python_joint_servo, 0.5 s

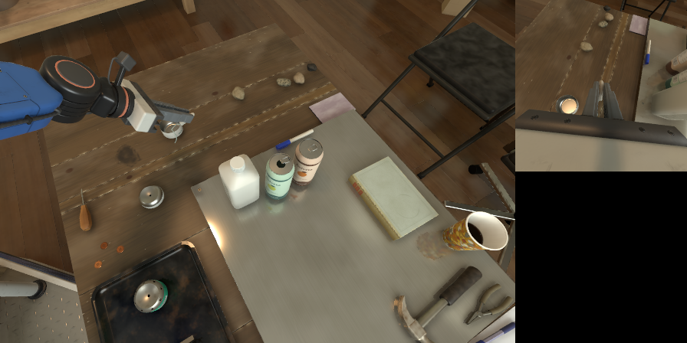R joints -88 24 103 128 -27 75, 398 768 120, 38 53 -76, 82 -57 0, 11. Camera 702 411 652, -12 42 -90, 96 28 0
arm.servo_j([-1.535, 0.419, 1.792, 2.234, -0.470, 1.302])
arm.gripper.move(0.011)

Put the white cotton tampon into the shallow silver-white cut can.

arm.servo_j([-1.542, 0.411, 1.807, 2.233, -0.464, 1.302])
arm.gripper.move(0.008)
